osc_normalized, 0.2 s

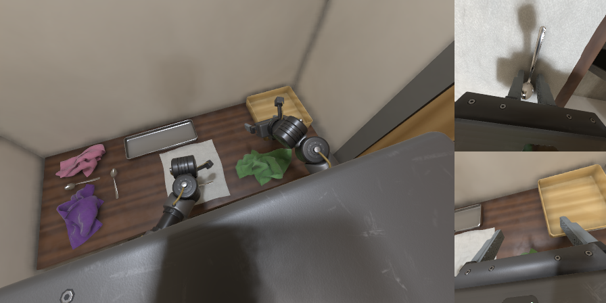R 493 -300 188, 72 0 -70, -1 -100 0, 110. L 392 24 16, 0 0 -100, -100 1 0, 24. Base. Camera 110 -22 820, 43 -16 -89, -34 -94 0

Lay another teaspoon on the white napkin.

[0.000, 0.000, 0.000, 0.000, 0.000, 0.000, -1.00, -0.005, 0.002, 0.085, 0.000, 0.000, 0.000, 0.56, 0.000, 0.000, 0.000]
